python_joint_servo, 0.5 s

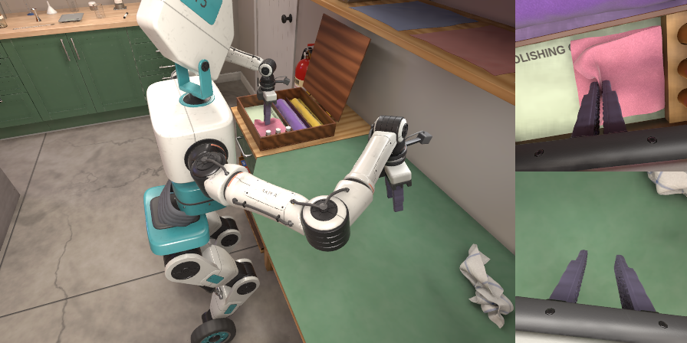R joints 106 61 -93 97 -95 89 -127, 537 -370 161, 30 -10 -95, -32 -95 0, 42. L joints 116 66 -124 108 97 -77 34, 424 350 33, 0 0 -100, -8 -100 0, 6. Torso joints 279. Base. Camera -36 -818 812, 25 71 -66, 94 -34 -1
right.servo_j([1.856, 1.067, -1.622, 1.686, -1.665, 1.562, -2.211])
right.gripper.move(0.042)
left.servo_j([2.025, 1.148, -2.167, 1.892, 1.689, -1.351, 0.593])
left.gripper.move(0.006)
torso.move(0.279)
base.move(0.000, 0.000, 0.000)

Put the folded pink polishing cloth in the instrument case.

left.servo_j([2.025, 1.177, -2.166, 1.873, 1.684, -1.360, 0.552])
left.gripper.move(0.037)
